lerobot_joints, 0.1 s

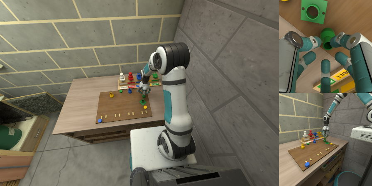R joints -7 35 109 0 36 16, 560 64 118, 0 0 -100, 99 -16 0, 35, tips 0 -25 147, 24 -8 147, 15 21 146, -15 21 147, -24 -8 147. Torso joints 760. Base. Head -7 54. Camera 15 179 876, 58 -7 -81, -12 -99 0
{"j1.pos": -7.0, "j2.pos": 34.7, "j3.pos": 109.3, "j4.pos": 0.5, "j5.pos": 35.9, "j6.pos": 16.1, "grip.pos": 22, "thumb_x.pos": 0.0, "thumb_y.pos": -25.2, "thumb_z.pos": 146.5, "index_x.pos": 24.1, "index_y.pos": -7.5, "index_z.pos": 147.0, "middle_x.pos": 14.9, "middle_y.pos": 20.9, "middle_z.pos": 146.2, "ring_x.pos": -14.7, "ring_y.pos": 20.6, "ring_z.pos": 146.5, "little_x.pos": -24.2, "little_y.pos": -8.4, "little_z.pos": 146.8, "t1.pos": 760.0, "forward.pos": 0.0, "left.pos": 0.0, "turn_left.pos": 0.0, "pan.pos": -6.9, "tilt.pos": 54.3}

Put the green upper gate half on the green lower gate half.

{"j1.pos": -9.0, "j2.pos": 33.7, "j3.pos": 115.7, "j4.pos": 0.5, "j5.pos": 30.5, "j6.pos": 25.6, "grip.pos": 22, "thumb_x.pos": 0.0, "thumb_y.pos": -25.2, "thumb_z.pos": 146.6, "index_x.pos": 24.3, "index_y.pos": -7.7, "index_z.pos": 147.1, "middle_x.pos": 14.9, "middle_y.pos": 21.0, "middle_z.pos": 146.1, "ring_x.pos": -14.7, "ring_y.pos": 20.8, "ring_z.pos": 146.6, "little_x.pos": -24.4, "little_y.pos": -8.2, "little_z.pos": 147.2, "t1.pos": 759.9, "forward.pos": 0.0, "left.pos": 0.0, "turn_left.pos": 0.0, "pan.pos": -6.9, "tilt.pos": 54.3}
